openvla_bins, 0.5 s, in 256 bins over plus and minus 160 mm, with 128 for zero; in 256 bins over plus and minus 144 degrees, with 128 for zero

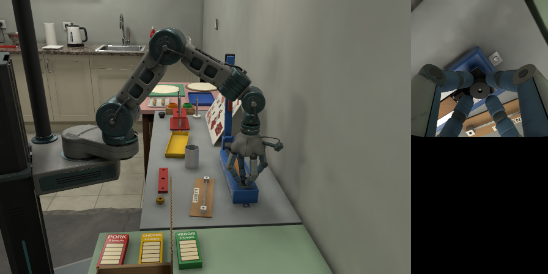R 131 131 1053, -3 92 39, -97 6 -24, 31, tips 0 -25 157, 25 0 157, 0 25 158, -26 0 158. Base. Camera 608, 3 -92 -39

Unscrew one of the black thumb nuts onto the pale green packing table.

128 128 128 128 125 127 34 128 131 128 125 128 128 128 124 128 132 128 128 128 128 128
